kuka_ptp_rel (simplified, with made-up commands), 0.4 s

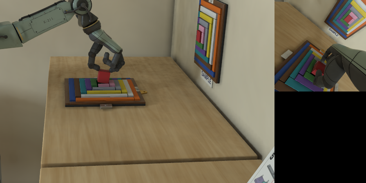R joints -63 -9 122 -8 -85 14, 266 345 70, -9 -10 -99, 67 73 -14, 19, tips 22 29 129, 23 82 131, 8 54 77, -13 51 68. Torso joints 718. Base. Camera 1295 -821 542, -57 75 -33, 79 61 5

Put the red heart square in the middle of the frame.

PTP_REL {A1 3.25, A2 -4.77, A3 0.21, A4 4.53, A5 10.48, A6 -1.07}
GRIP(4.3)
